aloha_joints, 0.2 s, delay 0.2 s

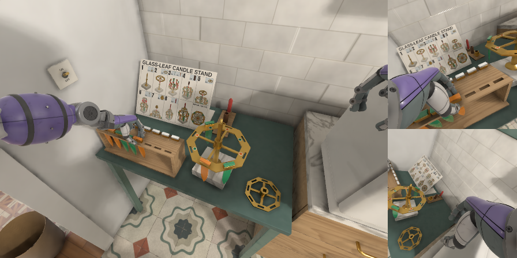R joints 62 68 -19 119 75 -89 23, 439 -300 1172, -1 0 -100, 97 25 -1, 41, tips 15 19 124, 24 75 125, 6 75 125, -10 40 66. L joints 91 58 -108 77 110 -22 -7, 542 296 889, -6 -23 -97, -97 26 0, 23, tips 15 -27 124, 23 -66 125, 7 -65 125, -10 -40 66. Torso joints 504. Base. Camera 123 12 1400, 70 10 -71, 14 -99 0
[1.594, 1.010, -1.877, 1.342, 1.918, -0.387, -0.115, 0.24, 0.015, -0.027, 0.124, 0.023, -0.066, 0.125, 0.007, -0.065, 0.125, -0.010, -0.040, 0.066, 1.080, 1.190, -0.325, 2.077, 1.310, -1.560, 0.396, 0.43, 0.015, 0.019, 0.124, 0.024, 0.075, 0.125, 0.006, 0.075, 0.125, -0.010, 0.040, 0.066, 0.504, 0.000, 0.000, 0.000]

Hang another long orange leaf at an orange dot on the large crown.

[1.588, 1.011, -1.872, 1.339, 1.926, -0.388, -0.124, 0.11, 0.015, -0.033, 0.124, 0.023, -0.058, 0.125, 0.007, -0.057, 0.125, -0.010, -0.040, 0.066, 1.080, 1.190, -0.325, 2.077, 1.310, -1.560, 0.396, 0.43, 0.015, 0.018, 0.124, 0.024, 0.075, 0.125, 0.006, 0.075, 0.125, -0.010, 0.040, 0.066, 0.504, 0.000, 0.000, 0.000]
